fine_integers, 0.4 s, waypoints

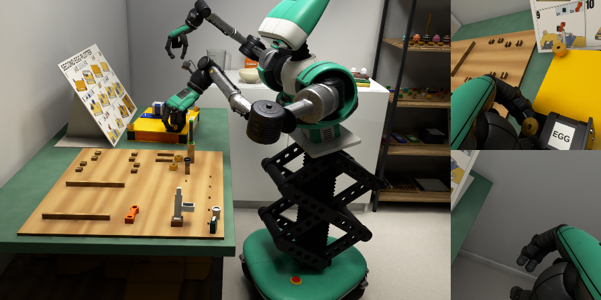R 481 -419 1053, 0 0 -100, 92 -39 0, 26, tips 15 26 124, 24 68 125, 7 67 125, -10 40 66, -22 39 59. L 549 76 913, 9 -16 -98, -89 -46 0, 18, tips 13 -29 124, 23 -62 125, 6 -62 124, -10 -41 64, -21 -39 58. Base. Camera 684 1410 1378, -21 -90 -38, -98 21 3
48085,-41923,105310,-26176,-17354,-26,2641,1486,2600,12448,2351,6757,12504,670,6725,12521,-973,4024,6580,-2170,3889,5924,54913,7582,91275,25993,-15766,2399,1798,1283,-2916,12422,2298,-6242,12493,603,-6185,12442,-1013,-4055,6382,-2123,-3947,5796,0,0,0

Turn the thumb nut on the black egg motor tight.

48135,-41881,105302,-26173,-17354,-21,2640,1504,2558,12447,2354,6761,12502,674,6729,12523,-974,4027,6594,-2154,3889,5927,55205,7656,91209,23927,-18578,2110,164,1581,-4592,11916,2235,-5730,12310,568,-5695,12189,-995,-4086,5908,-2083,-3943,5353,2,7,-1
